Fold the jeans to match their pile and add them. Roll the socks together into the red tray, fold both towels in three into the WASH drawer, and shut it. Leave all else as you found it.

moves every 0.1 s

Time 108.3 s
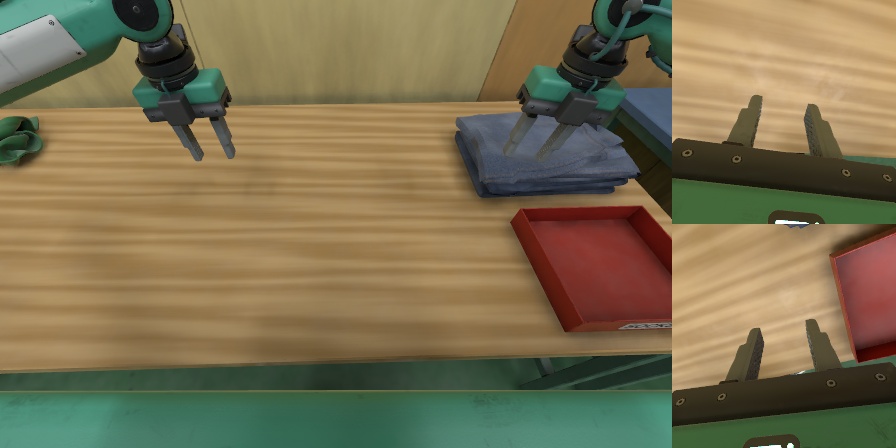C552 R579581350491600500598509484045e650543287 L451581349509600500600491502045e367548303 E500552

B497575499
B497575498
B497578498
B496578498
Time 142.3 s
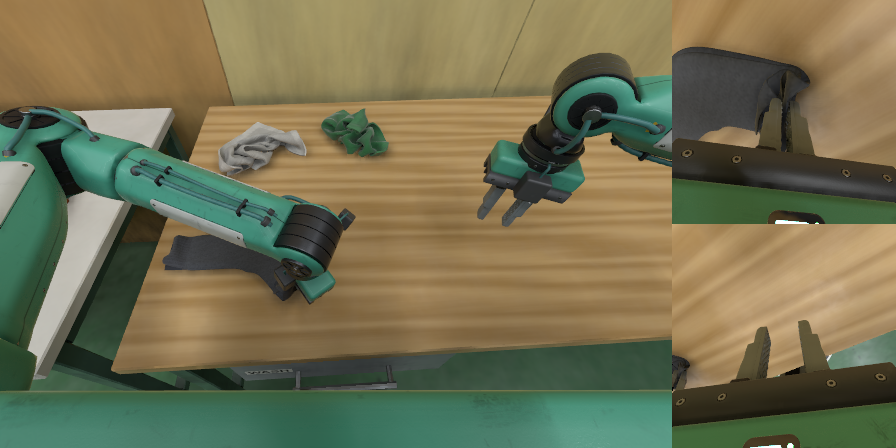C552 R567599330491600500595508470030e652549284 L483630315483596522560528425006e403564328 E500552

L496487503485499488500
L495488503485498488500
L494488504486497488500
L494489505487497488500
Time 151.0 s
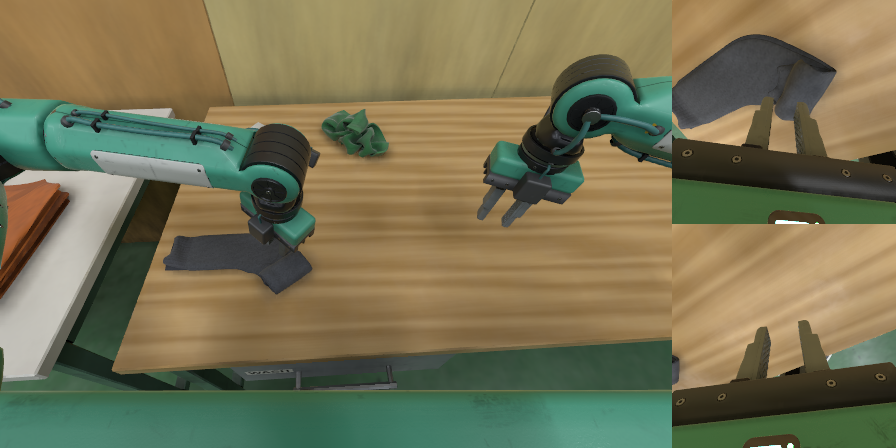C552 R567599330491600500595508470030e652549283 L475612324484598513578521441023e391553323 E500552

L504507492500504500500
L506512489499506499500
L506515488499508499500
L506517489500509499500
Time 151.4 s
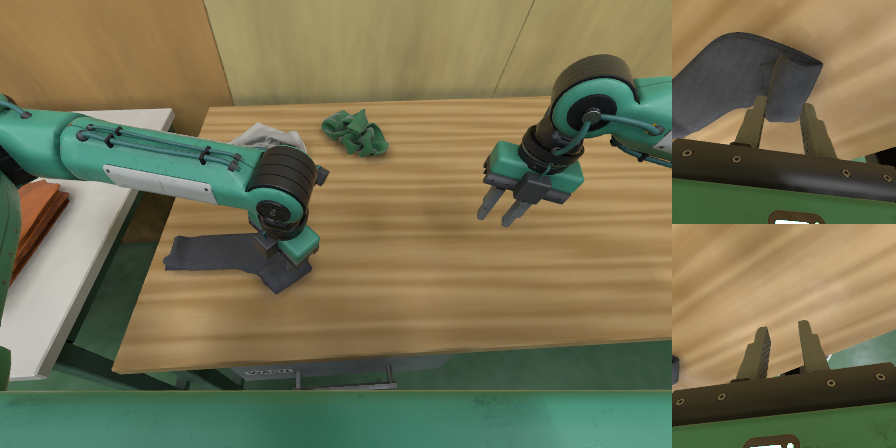C552 R567599330491600500595508470030e652549283 L478618320486598513572520433036e393556324 E500552

L505518490500510499500
L504520493499509499500e503509501
L502520496499508500500
L501519497500505500500
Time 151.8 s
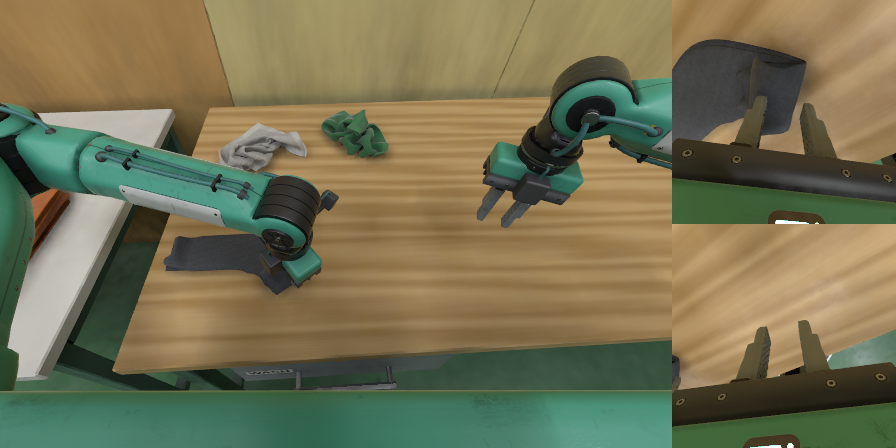C552 R567599330491600500595508470030e652549283 L479627318488598514563519425036e395560325 E500552

L500518498
L499513499
L499510499
L499505499
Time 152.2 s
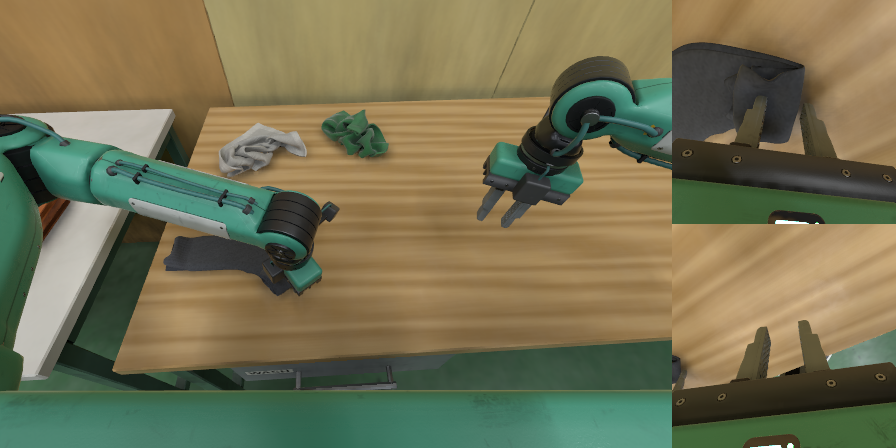C552 R567599330491600500595508470030e652549283 L480632318488598514563519424036e396564325 E500552

hold
hold
hold
L497501502504500503486
L495501504507500506500
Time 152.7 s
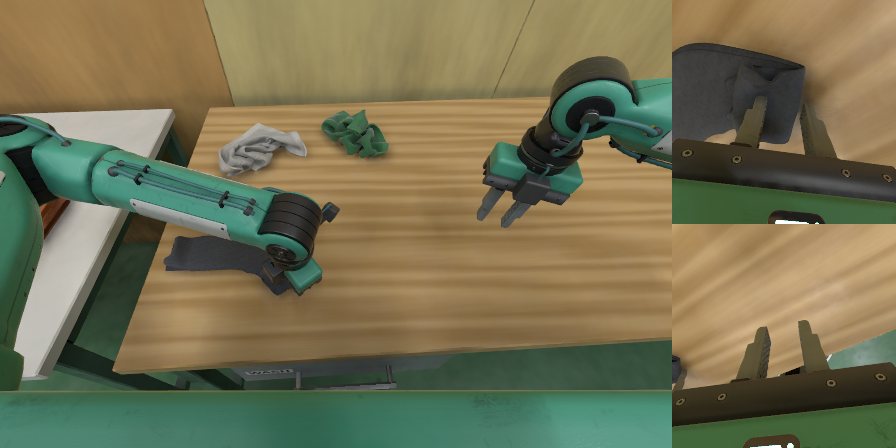C552 R567599330491600500595508470030e652549284 L479632318486598517562522425035e397564325 E500552

L496501503505500505500
hold
hold
L499501500500500499500
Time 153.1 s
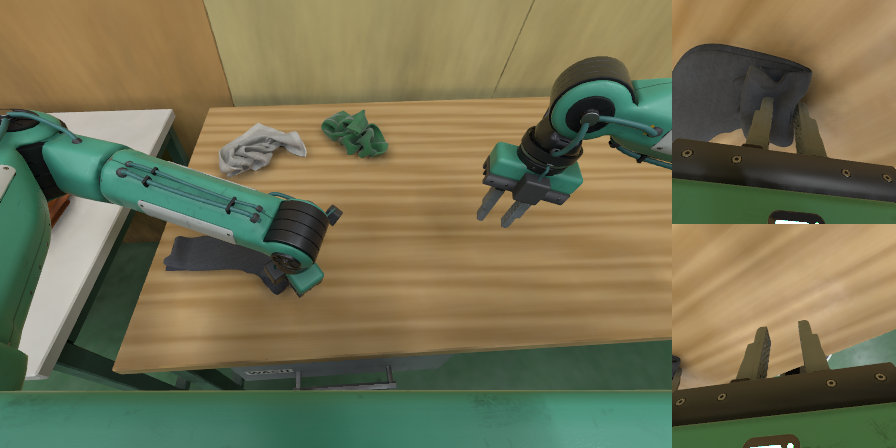C552 R567600330491600500595508470030e652549284 L478632319482596521561528426022e399563326 E500552

hold
hold
L498501499500500500500
L498501500503500502490
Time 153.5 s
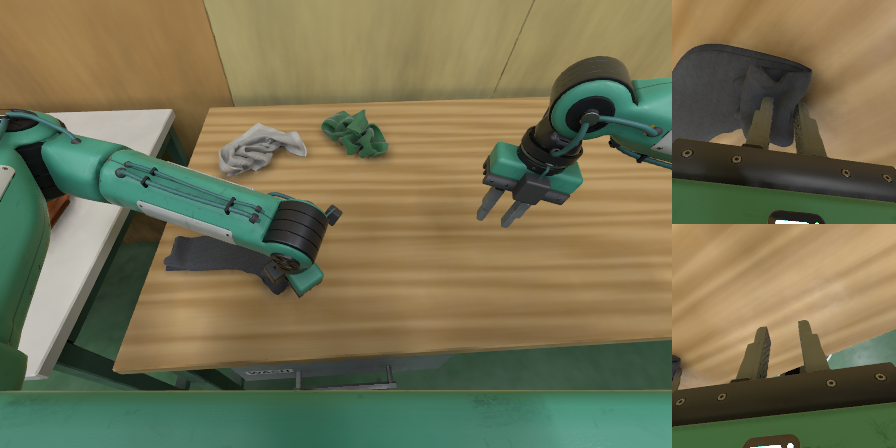C552 R567599330491600500595508470030e652549284 L478632319482596522561528426022e399563326 E500552

L497501502507500506490
L497500503510500508490
L497500502511500509493e525490510
L497500502509500507495
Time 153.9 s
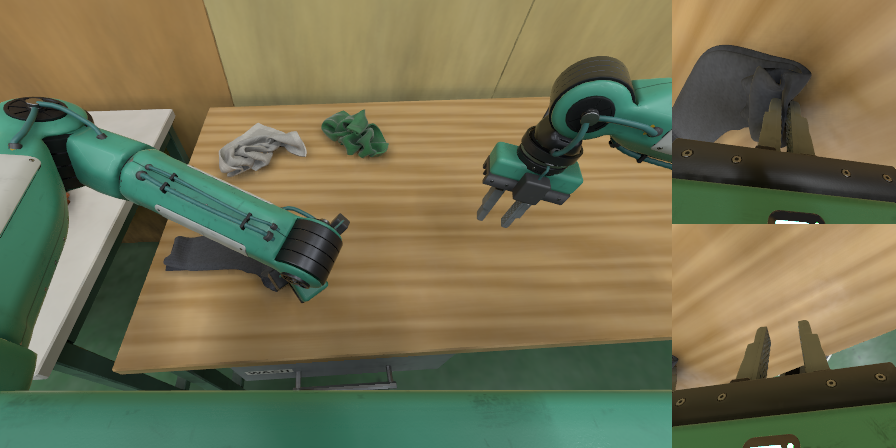C552 R567599330491600500595508470030e652549284 L478632320472589535557545431006e407561330 E500552

L498500501505500504500e514493504
hold
hold
hold
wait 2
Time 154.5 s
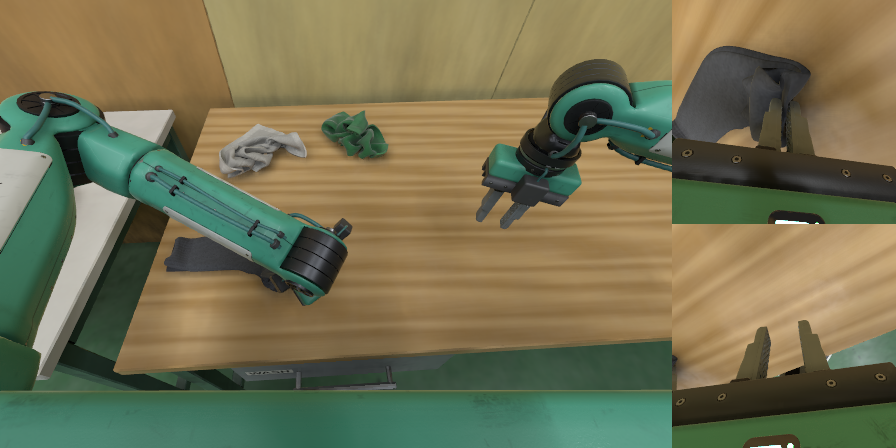C552 R567600330491600500595508470030e652549284 L477633320470588537556548432006e410560331 E500552

L497495500497499497500
L496489501493497494500
L496485502489496491500
L496483502487496489500
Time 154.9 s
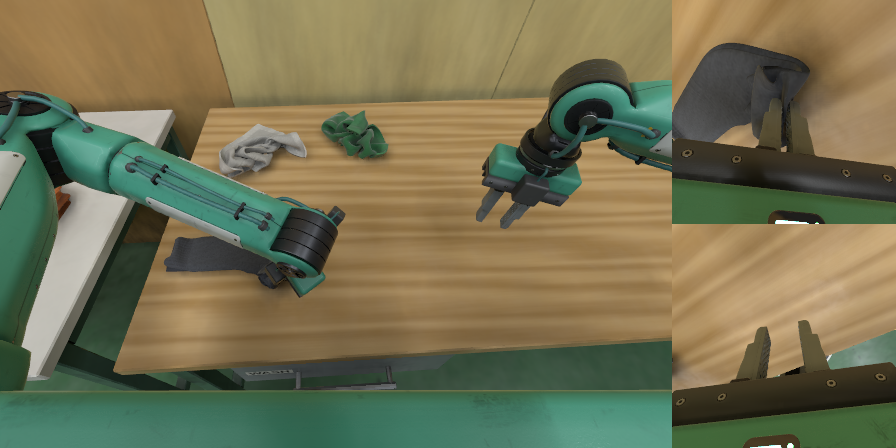C552 R567600330491600500595508470030e652549283 L477629321475593528561537430006e402559328 E500552

L495484502487495487500
L495487502487495487500
L494489502488494486500
L494491503489493486500
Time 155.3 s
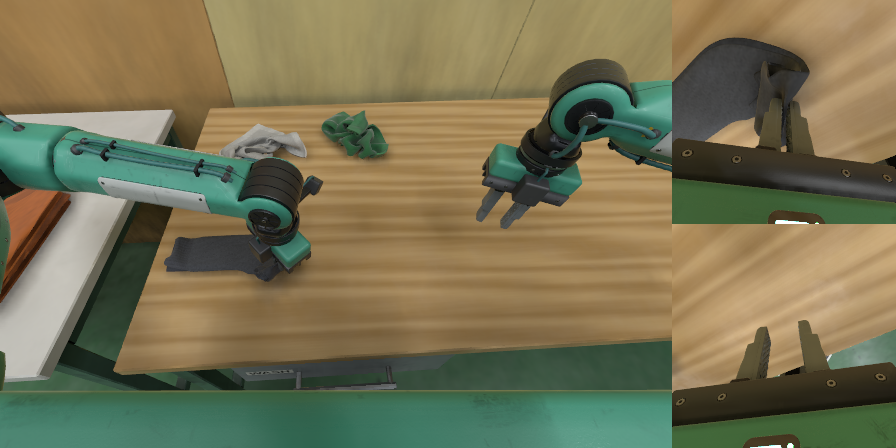C552 R567600330491600500595508470030e652549283 L475623322492599509571512430006e387559320 E500552

L494492503489492487500
L494493503489492487500
L494493503490493487500
L493494502489493487500
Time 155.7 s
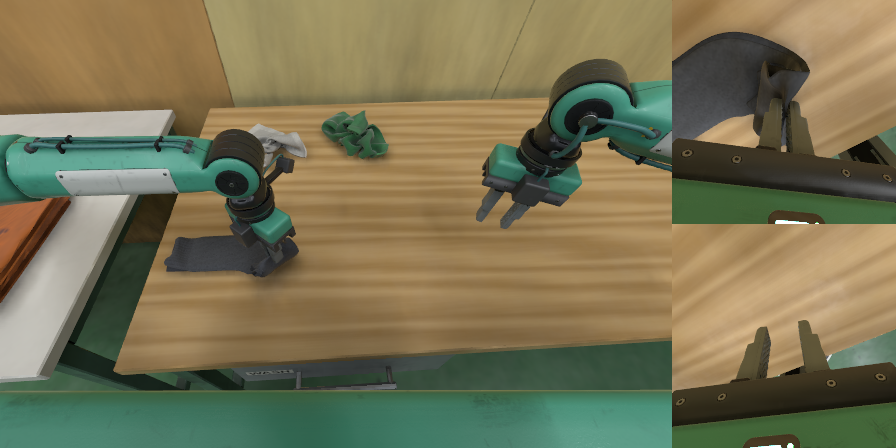C552 R567600330491600500595508470030e653549283 L473620324511599493578487439006e375562311 E500552

L493495502489492487500
L493497503489492486490
L494498503491492486500
L494499503492491485500
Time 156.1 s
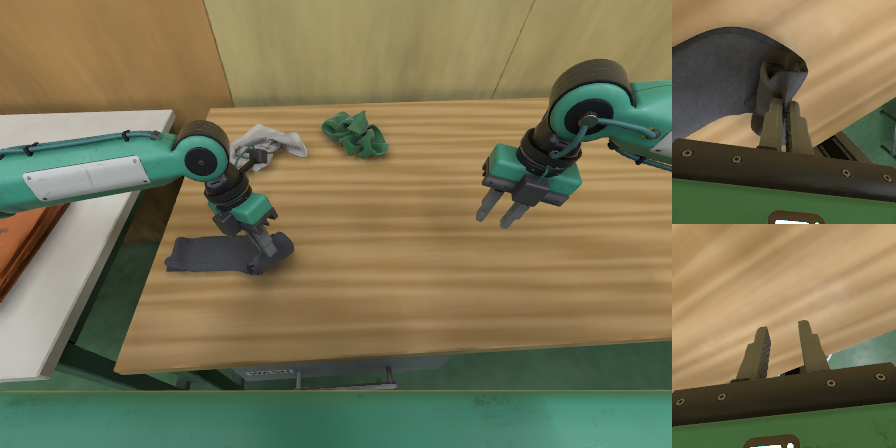C552 R567600330491600500595508470030e653549283 L470619325530594482579465450005e365566302 E500552

L494500503493491485500
L493501503493490485500
L492502503493491486500
L491503504493491485500
